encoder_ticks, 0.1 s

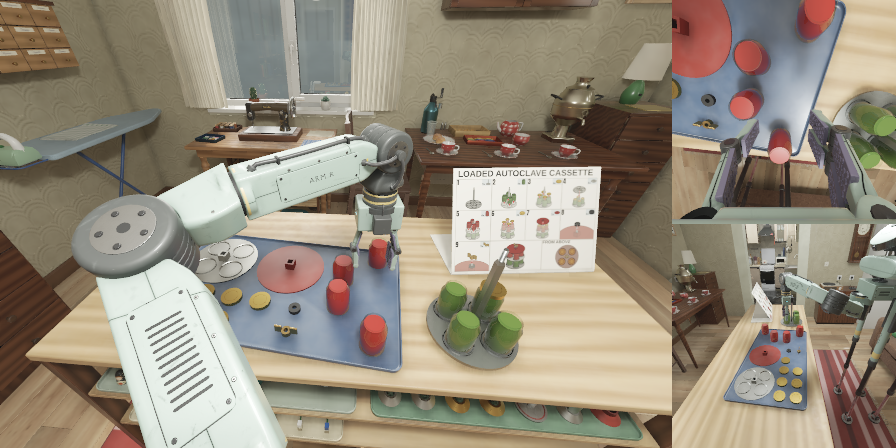R joints -51 111 78 105 -113 -95 116, 684 -43 167, 0 -1 -100, 13 -99 1, 63. Torso joints 612. Base. Camera 244 7 560, 82 6 -57, 7 -100 0
1463,3307,2936,3244,760,966,3365,63,612,0,0,2048

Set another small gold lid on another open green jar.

1363,3289,2933,3282,776,967,3385,63,611,0,0,2048
